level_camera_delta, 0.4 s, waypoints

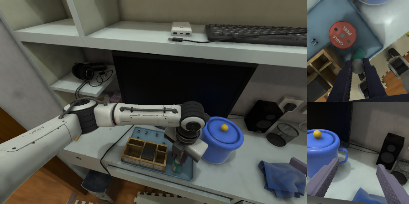R 465 381 159, -13 42 90, 99 0 14, 81. L 100 501 216, 0 100 0, 72 0 -69, 24. Base. Head 14 42. Camera 606, 0 67 74, 100 0 0

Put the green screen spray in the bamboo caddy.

L500493500499501500476 B500500500 E503499
